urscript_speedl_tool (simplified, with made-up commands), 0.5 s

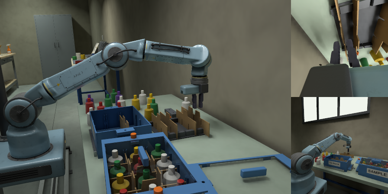R 209 292 969, 0 100 -1, -96 0 -30, 16. Base. Camera 401, -1 25 97, 100 4 0

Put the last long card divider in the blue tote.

speedl(in_tool([-0.001, 0.007, 0.087, 0.00, 0.00, 0.00]), a=5)
rq_move(198)
set_base([0.000, 0.000, 0.000])
